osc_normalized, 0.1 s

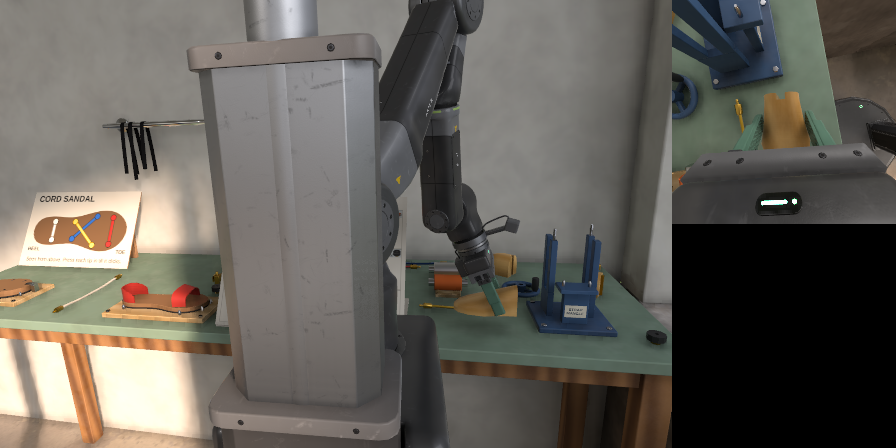R 372 -267 61, -4 -41 -91, -99 15 -2, 59. Base. Camera -501 -93 458, 95 17 -25, 16 -99 -5

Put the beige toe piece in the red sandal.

[0.037, -0.006, 0.090, -0.009, -0.036, -0.064, 0.11, 0.000, 0.000, 0.000]
